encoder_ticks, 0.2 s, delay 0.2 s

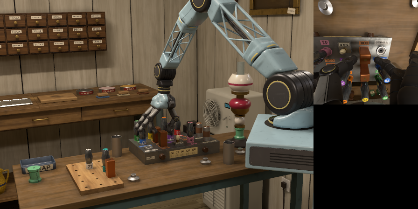R joints 35 45 -4 94 11 41 -85, 645 -417 146, 5 6 -100, 77 64 8, 48, tips 0 -36 176, 30 121 160, 0 35 178, -30 119 162. Torso joints 563. Base. Camera 44 1346 669, 33 -92 -21, -94 -33 -3
2441,2563,2004,3118,2175,2517,1077,48,0,-36,176,30,121,160,0,35,178,-30,119,162,563,0,0,2048

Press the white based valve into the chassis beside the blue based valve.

2362,2548,1987,3092,2173,2554,1144,50,0,-38,176,30,125,157,0,36,178,-30,124,157,563,0,0,2048
